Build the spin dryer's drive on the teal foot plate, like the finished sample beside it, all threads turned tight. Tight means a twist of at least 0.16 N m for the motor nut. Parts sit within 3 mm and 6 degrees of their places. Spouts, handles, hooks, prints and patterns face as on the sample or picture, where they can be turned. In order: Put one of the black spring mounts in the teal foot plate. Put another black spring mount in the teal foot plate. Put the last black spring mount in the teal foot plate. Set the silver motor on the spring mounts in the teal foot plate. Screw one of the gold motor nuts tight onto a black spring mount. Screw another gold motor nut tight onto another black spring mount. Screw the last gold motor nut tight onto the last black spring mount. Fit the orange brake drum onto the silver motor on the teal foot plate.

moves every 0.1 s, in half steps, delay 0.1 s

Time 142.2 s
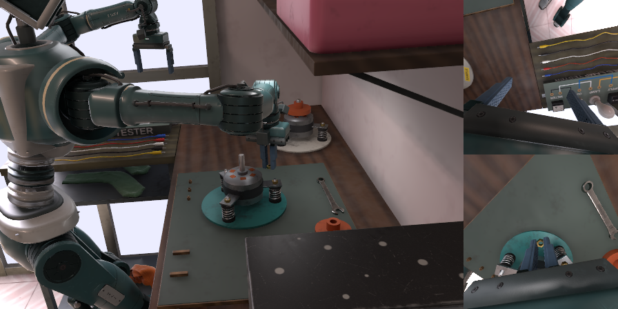C526 R517639518501600501593500463013e502572446 L431593611501600500407501536110e358555621

R434462493498466501500
R434464493498464501500
R432470494499464503500
R432484494501466502500
R436498494500466500500e502496499
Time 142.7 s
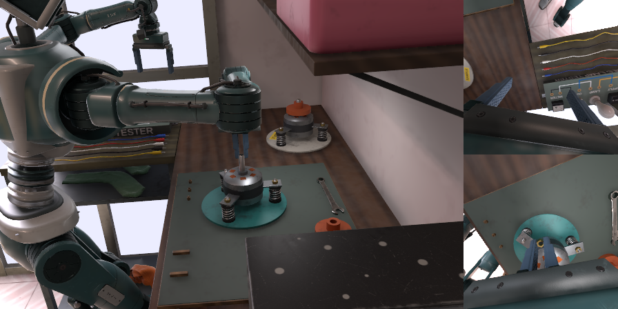C526 R498630517500600500600500496013e501568442 L431593611501600500407501536110e358555621

R451506496500474500500e502496504
R467508497501484502500
R483506497499492503500
R496504500
R501502502500500500500
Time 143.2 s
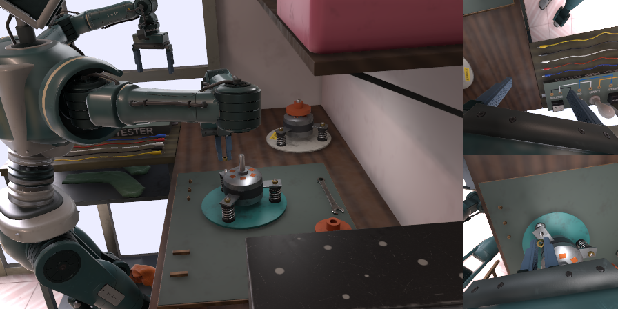C526 R488631516500600500599500514013e501568442 L431593611501600500407501536110e358555621

R500500500
hold
hold
hold
R500514500
R499526498
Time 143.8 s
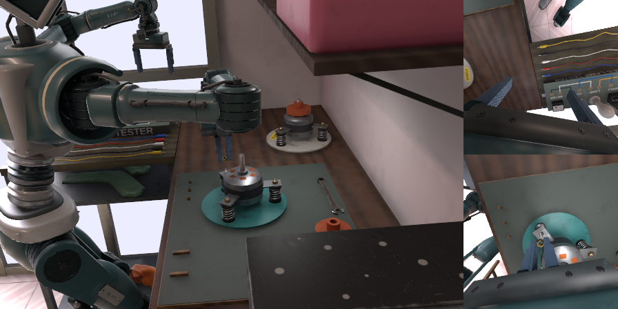C526 R488631516500600500599500514013e501568442 L431593611501600500407501536110e358555621

R499528498
R500524500
R500520500
R500516500
R500512500
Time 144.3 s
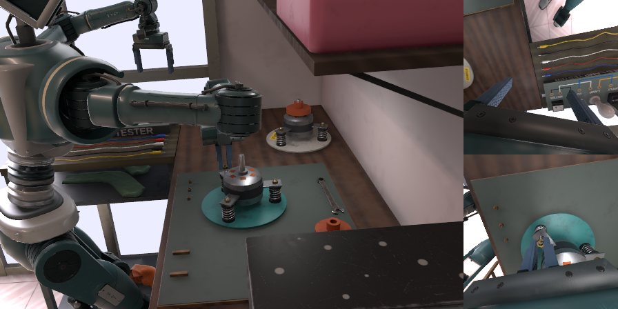C526 R488638515500600500599500514013e501571442 L431593611501600500407501536110e358555621

R500512500
R497512499
hold
hold
R497500499499516503500
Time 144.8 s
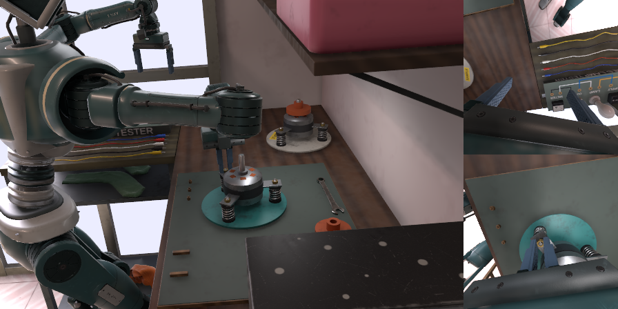C526 R489640515501600500599499513013e501572443 L431593611501600500407501536110e358555621

R497500499501536502500
R497500499501562502500
R497500499501588502500e500500500
R497500499501600502500
R498500501501602502500
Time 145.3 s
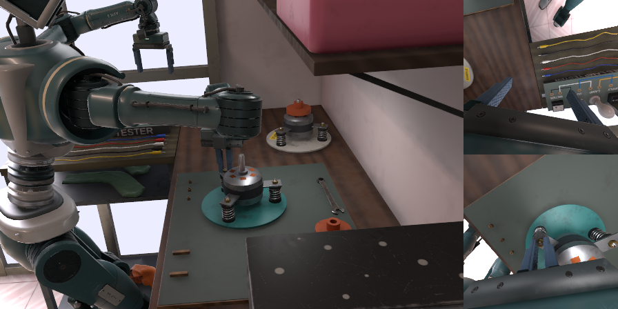C526 R489640515501600500595499468013e501572443 L431593611501600500407500536110e358555621

R498500501501602502500
R497500499503600501500e499498498
R497500499503600501500
R497500499503602501500
R497500499503600501500
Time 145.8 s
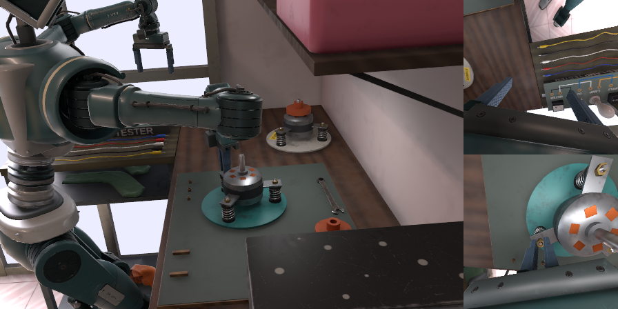C526 R489640515501600499528499404013e501573443 L431593611501600500407501537110e358555621

R497500499503600501500
R497500499503602501500e499500498
R497500499503602501500
R497500499503600501500
R497500499503592501500
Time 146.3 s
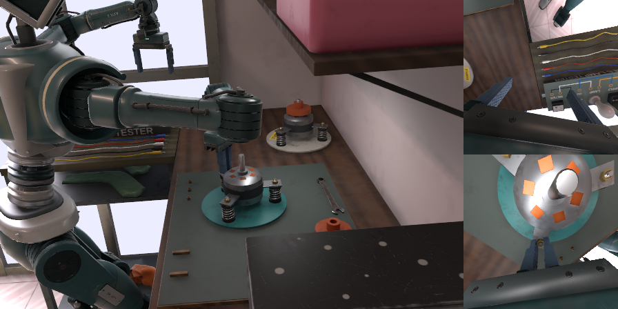C526 R489640516500600499436499423013e501574443 L431593611501600500407501536110e358555621

R497500499503558501500
hold
hold
hold
R499500498500486500510
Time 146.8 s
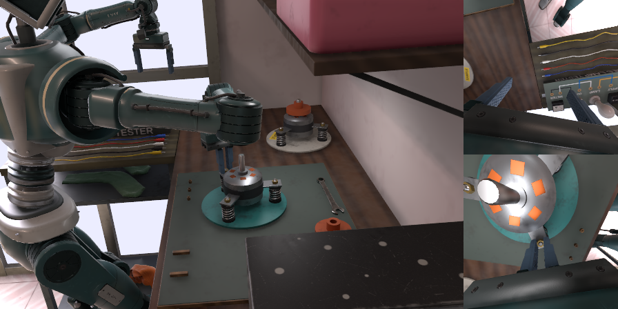C526 R489640516500600499409500458013e501575443 L431593611501600500407501536110e358555621

R499498498500468500509
R500498500501434502500e501490497
R501500502501406502500
R501500502502394499500
R500500500500390500500
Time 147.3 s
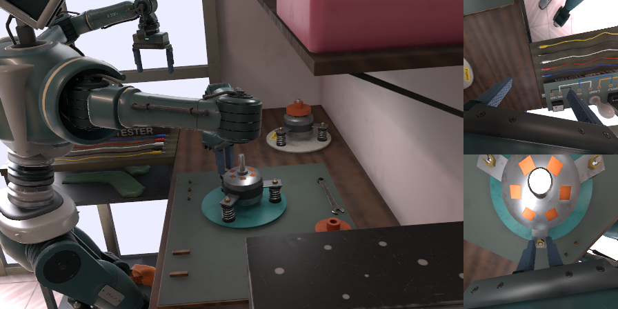C526 R489640516500600500438499422022e501574443 L431593611501600500407501536110e358555621

R500500500499390498500
R500500500500392500500e501490502
R500500500500392500500
R502498499500390500500
R500500500500390500500
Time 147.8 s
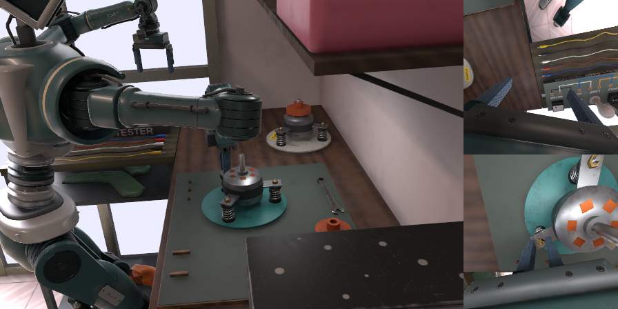C526 R489640516500600500536500407022e501573443 L431593611501600500407501536110e358555621

R500500500499392498500
R500500500499392498500e501494502
R500500500500392500500
R500500500500392500500
R500500500500390500500
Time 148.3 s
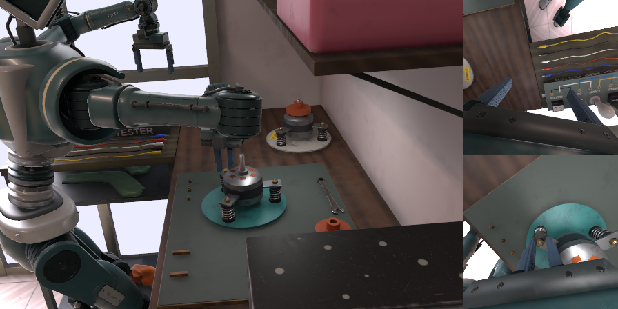C526 R489640516500600500599500485022e501572443 L431593611501600500407501536110e358555621

R500500500500390500500e500492504
R500500500499392498500
R500500500499392498500
R500500500498390501500
R500500500498390501500
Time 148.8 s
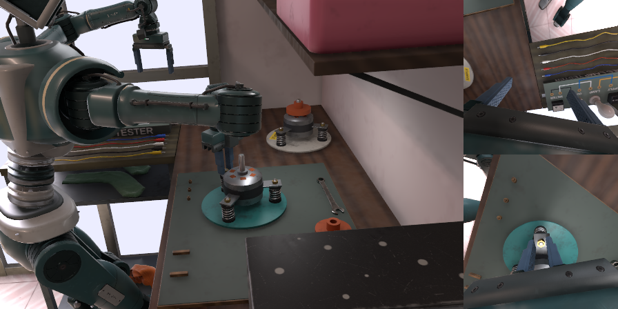C526 R489640515500600500563499578022e501571443 L431593611501600500407501536110e358555621

R500500500500392500500e501490502
R500500500500392500500
R500500500499390498500
R500500500499390498500
R500500500500398500500
